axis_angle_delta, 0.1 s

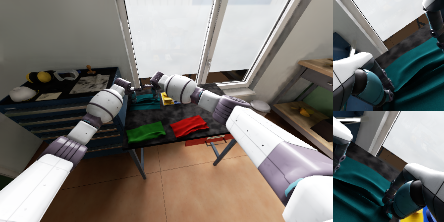R 956 -51 845, 0 0 -100, 100 0 0, 0, tips 20 51 152, 31 65 155, 6 64 154. L 961 130 822, 0 0 -100, -100 1 0, 0, tips 21 -50 154, 30 -67 156, 6 -73 154. Base. Head -10 45. Camera 203 -14 1426, 70 -12 -71, -17 -99 0

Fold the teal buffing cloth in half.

right position: 0.0 0.0 -0.1; gripper: 2.8; thumb: 0.1 -2.3 0.1; index: 0.0 2.3 0.1; middle: 0.0 2.0 0.2
left position: 0.0 0.1 0.2; rotation: 0.66 0.74 0.15 0.1; thumb: 0.1 -1.2 -0.4; index: -0.1 1.1 -0.4; middle: 0.0 0.0 0.0
base: 0.0 0.0 0.0
head: 0.1 -0.1
